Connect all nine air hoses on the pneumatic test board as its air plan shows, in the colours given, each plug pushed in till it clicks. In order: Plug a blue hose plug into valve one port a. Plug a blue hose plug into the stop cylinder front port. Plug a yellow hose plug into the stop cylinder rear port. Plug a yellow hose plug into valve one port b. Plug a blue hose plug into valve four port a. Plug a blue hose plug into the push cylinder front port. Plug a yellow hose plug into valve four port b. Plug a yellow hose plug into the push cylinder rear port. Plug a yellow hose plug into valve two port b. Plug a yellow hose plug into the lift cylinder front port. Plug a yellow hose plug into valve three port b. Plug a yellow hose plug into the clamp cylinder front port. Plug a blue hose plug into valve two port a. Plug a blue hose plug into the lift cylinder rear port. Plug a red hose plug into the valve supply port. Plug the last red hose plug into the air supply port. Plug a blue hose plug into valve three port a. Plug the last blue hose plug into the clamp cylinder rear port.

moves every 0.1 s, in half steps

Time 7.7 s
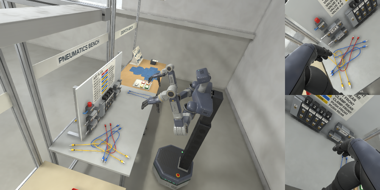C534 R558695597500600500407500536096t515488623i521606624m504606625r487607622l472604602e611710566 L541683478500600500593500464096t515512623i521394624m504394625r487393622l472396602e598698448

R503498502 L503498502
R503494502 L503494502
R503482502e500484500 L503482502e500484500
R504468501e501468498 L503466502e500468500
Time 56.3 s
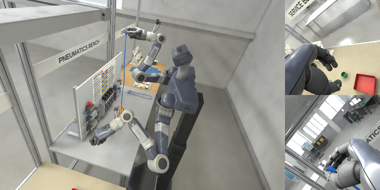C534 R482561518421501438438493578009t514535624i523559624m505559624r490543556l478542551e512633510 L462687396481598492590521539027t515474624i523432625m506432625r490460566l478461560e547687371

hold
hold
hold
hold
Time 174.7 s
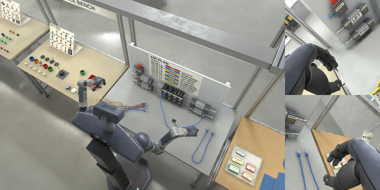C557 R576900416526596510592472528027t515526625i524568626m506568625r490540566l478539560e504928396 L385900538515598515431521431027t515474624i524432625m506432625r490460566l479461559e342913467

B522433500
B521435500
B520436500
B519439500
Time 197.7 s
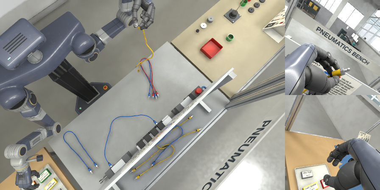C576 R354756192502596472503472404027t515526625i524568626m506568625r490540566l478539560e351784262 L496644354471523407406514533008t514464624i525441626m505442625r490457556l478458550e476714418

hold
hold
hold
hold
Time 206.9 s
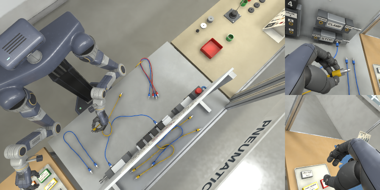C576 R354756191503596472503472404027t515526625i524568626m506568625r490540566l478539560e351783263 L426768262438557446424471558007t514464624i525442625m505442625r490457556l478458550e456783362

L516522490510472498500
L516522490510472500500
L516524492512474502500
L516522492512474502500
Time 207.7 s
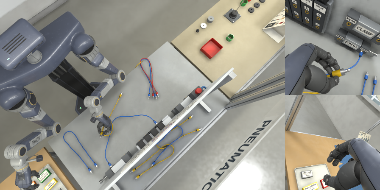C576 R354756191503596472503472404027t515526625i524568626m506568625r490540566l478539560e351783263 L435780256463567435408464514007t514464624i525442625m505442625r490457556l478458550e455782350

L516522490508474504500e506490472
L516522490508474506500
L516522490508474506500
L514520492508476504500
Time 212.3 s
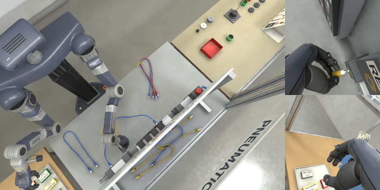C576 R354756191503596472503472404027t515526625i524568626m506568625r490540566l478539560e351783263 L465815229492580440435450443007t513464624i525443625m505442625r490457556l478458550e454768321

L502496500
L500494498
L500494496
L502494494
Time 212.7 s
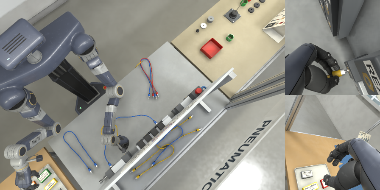C576 R354756191503596472503472404027t515526625i524568626m506568625r490540566l478539560e351783262 L465815229492580440435450442007t514464624i525443625m505442624r490457556l478458550e454767321

L506494490
L510494486
hold
L506494490
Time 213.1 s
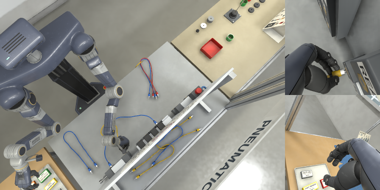C576 R353756192503596472503472404027t515526625i524568626m506568625r490540566l478539560e351783263 L466815228492580441435451442007t513464624i525443625m505442624r490457556l478458550e454766319

hold
hold
hold
hold
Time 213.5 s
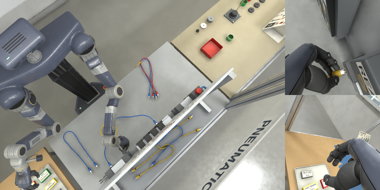C576 R354756192503596472503472404027t515526625i524568626m506568625r490540566l478539560e351783263 L466815228492580441435451442007t513464624i525443625m505442624r490457556l478458550e454766319

hold
L502496498t504479492i497511496m501510496r500500501l500500501
L500498504t503490496i498503498m501502498r500500503l501502502
L496502506t502504500i499494500m501494501r500501505l501503505
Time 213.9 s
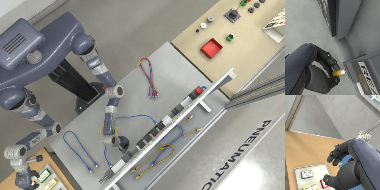C576 R354756191503596473503472404027t515526625i524568626m506568625r490540566l478539560e351783262 L466815228492580440435450442008t514465624i524441625m506442624r490457557l478459552e454767320

L494504508t501509501i500491500m501491501r500502505l501502508
L492504510t500510501i500491501m501490502r500501504
L492504508t500508501m501494501l500500504
L494502506t500502500i499499500m500499500r500500502
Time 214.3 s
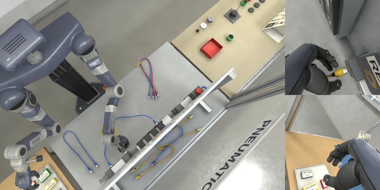C576 R354756191503596473503472404027t515526625i524568626m506568625r490540566l478539560e351783262 L464816229492580440435450443027t515475625i524432626m507432626r490458562l478461559e454768321

Lr500500502
Lr500500502
Lt500499500r500500502
Lt500495500i500504500m500504500r500501502
L500498504i500505500m500505500
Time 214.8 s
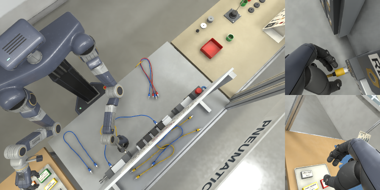C576 R354756191503596473503472404027t515526625i524568626m506568625r490540566l478539560e351783263 L464816229492580440435450443024t515473624i523434625m506434625r490459565l478461559e454768321

Lt500495500i500505500m500505500
Lt500496500i500505500m500505500
Lt500496500i500505500m500505500
Lt499500500i500505500m500505500
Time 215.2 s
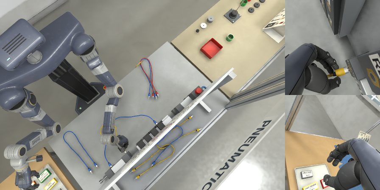C576 R354756191503596473503472404027t515526625i524568626m506568625r490540566l478539560e351783263 L464816229492580440435450443013t515468625i523440626m506440626r490459566l478461559e454768321

Lt500501500i500502500m500505500
Li500500499m500505500
Lm500506500
Lt500493499i500504499m500502499
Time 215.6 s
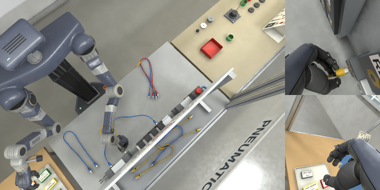C576 R354756191503596473503472404027t515526625i524568626m506568625r490540566l478539560e351783263 L464816229492580440435450443011t515469625i524441625m506447626r490459566l478461559e454768321

L498498504t501485496i499508498m500504497r500500498l501500498
Lt501483495i499510498m499504497r500500497
Lt502485495i498511497m499505497l501499497
L502498502t504482493i498512496m499506497r500500497
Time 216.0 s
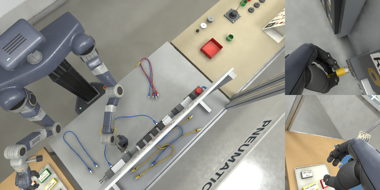C576 R354756191503596473503472404027t515526625i524568626m506568625r490540566l478539560e351783263 L464816229492580440435450443003t513464624i524442626m506450624r490459564l479461558e454768321

L502496500t503487496i498510497m500503499r500500497l501500498
L504494498m500503499l500500498
L510494492t504484494i497511496m500505498r500500497l500500498
L514496486t504480492i497514495m500507496l500500498
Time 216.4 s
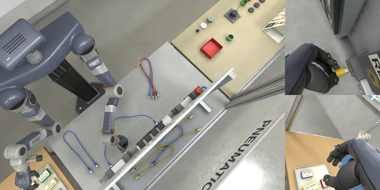C576 R353756191503596472503472404027t515526625i524568626m506568625r490540566l478539560e351783263 L464816229492580441435450442002t513463624i525443626m506450623r490460561l479460555e454768321

L518494482498500500500t506477491i497515494m500508496r500499497l500499498
L522494478t507475489i497516493m499509495r500499497l500499498
L522492478t508472488i496517493m498510494l500499498
Lt510472487i495518492m498511493r500499498
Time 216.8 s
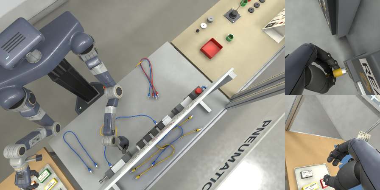C576 R353756192503596472502472404027t515526625i524568626m506568625r490540566l478539560e351783263 L465816228491581441436451442000t507460622i525444626m506451623r490459557l478459552e454766319

Ll500499499
Lm497511494r500499499
hold
hold
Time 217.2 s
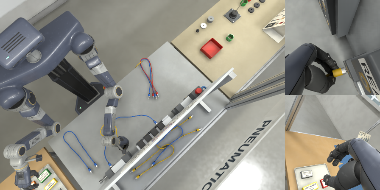C576 R353756192503596472503472404027t515526625i524568626m506568625r490540566l478539560e351783262 L465816228491581442436451442000t507460622i523444626m507452623r490458556l478458551e453766319

L516492480
L514492476
hold
L514492482
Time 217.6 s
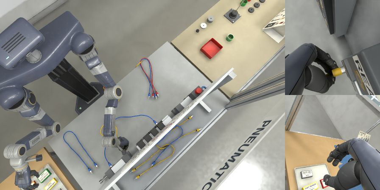C576 R353756192503596472503472404027t515526625i524568626m506568625r490540566l478539560e351783262 L465817226491581441436451442000t507458621i522444626m507453622r490458556l478458551e453765317

hold
hold
hold
hold
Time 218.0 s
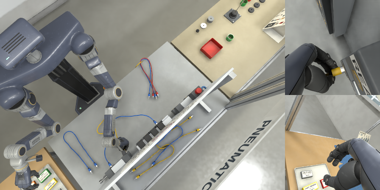C576 R353756192503596472503472404027t515526625i524568626m506568625r490540566l478539560e351783262 L465817226491581441436451442000t507458621i522444625m507453623r490458556l478458551e453765317

hold
L506488496
L500488502
L498490506
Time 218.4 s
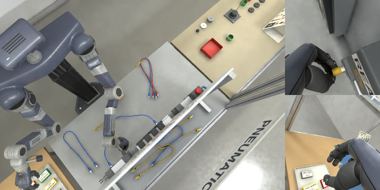C576 R354756191503596473503472404027t515526625i524568626m506568625r490540566l478539560e351783262 L465817226492580441436450442000t508458621i522443626m507453623r490458556l478458551e453766318

L496490510
hold
hold
Li497519492r500499500
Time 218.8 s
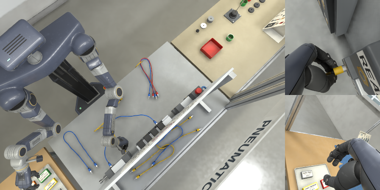C576 R354756191503596473503473404027t515526625i524568626m506568625r490540566l478539560e351783262 L464817227492580440435450442000t511458622i523443626m507452624r490458556l478458551e453767319

hold
hold
Lt506475489i498518493
Lt505484494i499513495m498506495r500501502l500501501
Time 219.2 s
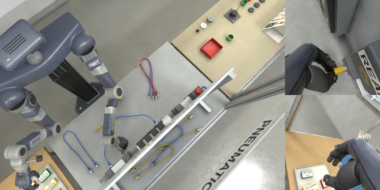C576 R354756191503596473503472404027t515526625i524568626m506568625r490540566l478539560e351783263 L464816227492580440435450442000t513458622i521444626m507451624r490457556l478458551e453767319

Lt503502500i502499498m499492500r500502506l501501503
Lt503515502i502492499m500484501r500502505l501503506
Lt503518502i502490499m500487500r500502507l501502507
L502494504t503518502i502489500m500488501
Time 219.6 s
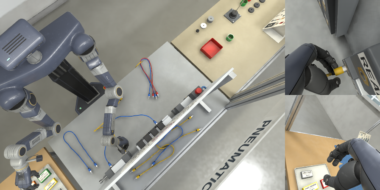C576 R354756191503596472503472404027t515526625i524568626m506568625r490540566l478539560e351783263 L465816227492580440435450443017t515469624i523436625m507438625r490459562l479461557e453767319

Lt501507501r500500504
Lt500501500i500498500l500500501
L498496506t499498500m500499500
L498480520i499502500
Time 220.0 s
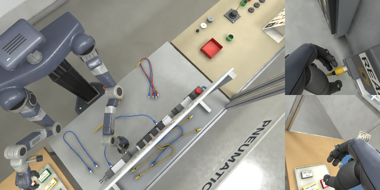C576 R354756191503596473503473404027t515526625i524568626m506568625r490540566l478539560e351783263 L464815228492580440435450443029t515475624i524431625m506432625r490460566l479461559e453767320

L496460540
L484448560502500498500t500499500e516516534
L468444572506500494500
L450450574508500492500
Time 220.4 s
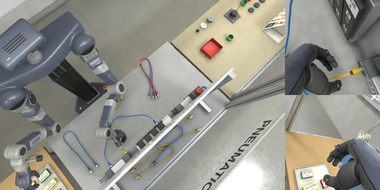C576 R354756191503596472503472404027t515526625i524568626m506568625r490540566l478539560e351783263 L460804241494581442434453441027t515474624i523432625m506432625r490459566l479461559e456771327

L442460568508500492500
L462478542506500494500
L486494516
hold
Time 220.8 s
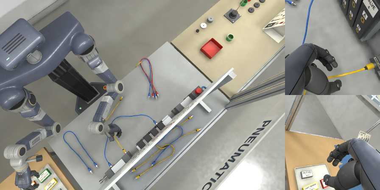C576 R353756191503596473502472404027t515526625i524568626m506568625r490540566l478539560e351783263 L453800248497583445432458440027t515474624i523432625m506432625r490459566l479461559e454774329

L500500502
hold
B498504500
B493510500
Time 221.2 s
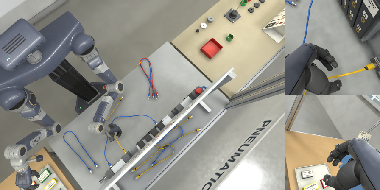C576 R354757192503596473503473404027t515526625i524568626m506568625r490540566l478539560e352783263 L453800249497583445432458440027t515474624i523432625m506432625r490459566l479461559e454774330

B488518500
B484525500
B480532500
B476537500
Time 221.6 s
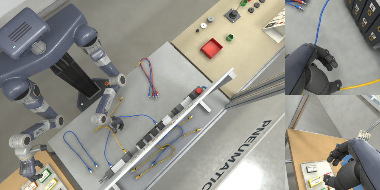C576 R358756206503596473503472404027t515526625i524568626m506568625r490540566l478539560e355783275 L457800263497583445432458440027t515474624i523432625m506432625r490459566l479461559e457774342

B472542500
B469547500
B467552500
B465555500
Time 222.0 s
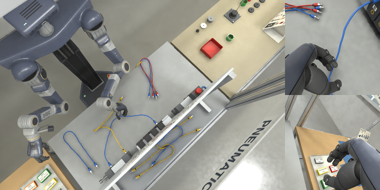C576 R364756231503596473503473404027t515526625i524568626m506568625r490540566l478539560e361783299 L464800287497583445432458440027t515474624i523432625m506432625r490459566l479461559e464774365

B463556500
B462557500
B462558500
B463558499
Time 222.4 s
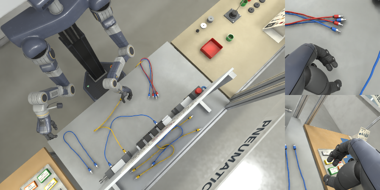C576 R372756260503596472503472404027t515526625i524568626m506568625r490540566l478539560e369783328 L472800317497583445432458440027t515474624i523432625m506432625r490459566l479461559e471774394

B464557499
B465554500
B467550500
B470546500
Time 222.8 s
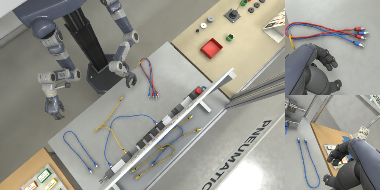C576 R379756287502596472502472404027t515526625i524568626m506568625r490540566l478539560e376783355 L479800344497583445432457440027t515474624i523432625m506432625r490459566l479461559e479774421

B473541500
B477536500
B481530500
B485523500
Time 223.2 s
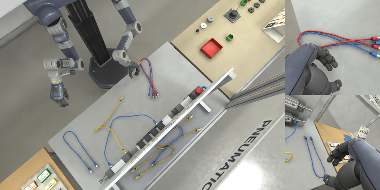C576 R384756303502596472502472404027t515526625i524568626m506568625r490540566l478539560e381783374 L483800359497583445432457440027t515474624i523432625m506432625r490459566l479461559e484774440

B489516500
B494509500
hold
hold
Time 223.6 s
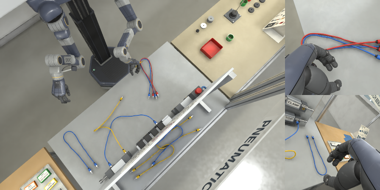C576 R385756308502596472502472404027t515526625i524568626m506568625r490540566l478539560e383783379 L485800365497583445432457440027t515474624i523432625m506432625r490459566l479461559e485774445

hold
hold
hold
hold
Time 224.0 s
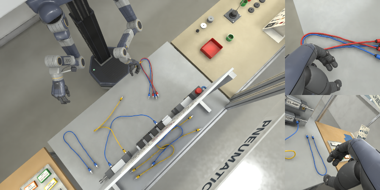C576 R385756308503596472502472404027t515526625i524568626m506568625r490540566l478539560e383783379 L484800364497583445432458440027t515474624i523432625m506432625r490459566l479461559e485774445

hold
hold
hold
L502502510506514498500
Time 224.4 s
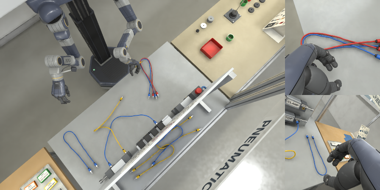C576 R385756307503596473502472404027t515526625i524568626m506568625r490540566l478539560e383783379 L485800364496584445431458441027t515474624i523432625m506432625r490459566l479461559e485774445

L504504518512528494500
L506504522514532492500
L506504522514532492500
L504504520512532490500
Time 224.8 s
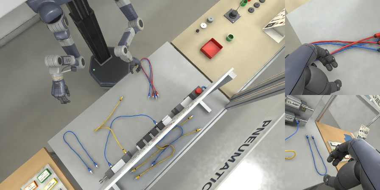C576 R385756308503596472502472404027t515526625i524568626m506568625r490540566l478539560e383783379 L486801369489589456416468455027t515474624i523432625m506432625r490459566l479461559e488774448

L504506520512530490500
L504506520512530490500
L504504520512532488500e518498518
L504506522510532488500e520498520
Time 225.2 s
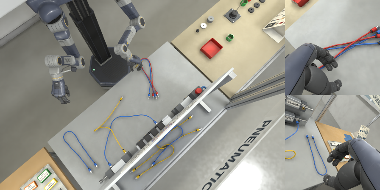C576 R385756308503596473502472404027t515526625i524568626m506568625r490540566l478539560e383783379 L486803373488593466407478472027t515474624i523432625m506432625r490459566l479461559e491775452

L504506524510532488500
L504506526510530486500
L504508526510530486500
L502510528508532486500
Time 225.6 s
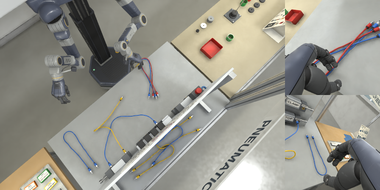C576 R385756308503596473502472404027t515526625i524568626m506568625r490540566l478539560e383783379 L487805378491597476401489494027t515474624i523432625m506432625r490459566l479461559e494775458

L502508530508532486500
L504508530506530484500
L506508530506530484500e514500540
L504508528504530484500e518496542
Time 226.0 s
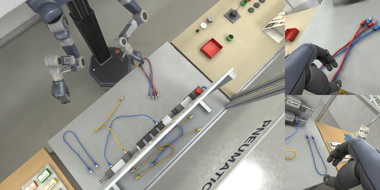C576 R385756308503596472502472404027t515526625i524568626m506568625r490540566l478539560e383783379 L488807384497598483402500517027t515474624i523432625m506432625r490459566l479461559e496777467

L504508528504530484500
L502508528504530484500
L502508526502530484500
L502508524500530482500
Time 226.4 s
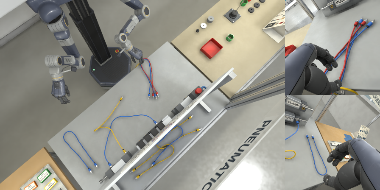C576 R385756308503596473502472404027t515526625i524568626m506568625r490540566l478539560e383783379 L490809390506599484409511540027t515474624i523432625m506432625r490459566l479461559e499776477

L502508524500528482500
L502506524500528484500
L502506524498528484500e536466536
L502506524496528484500
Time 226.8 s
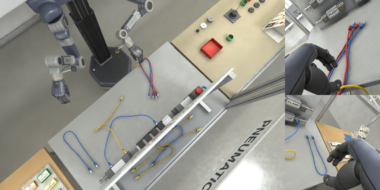C576 R385756308503596472502472404027t515526625i524568626m506568625r490540566l478539560e383783379 L491811395516597480424525560027t515474624i523432625m506432625r490459566l479461559e506770486

L502508522496528486500
L502508522496526486500
L500506522496524486500
L500504516496516492500
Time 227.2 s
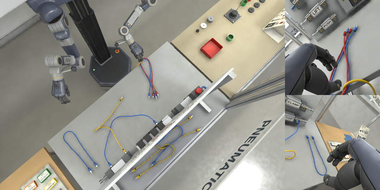C576 R385756308503596472502472404027t515526625i524568626m506568625r490540566l478539560e383783379 L491812399522594474440534572027t515474624i523432625m506432625r490459566l479461559e512762493

hold
hold
L498498500
hold
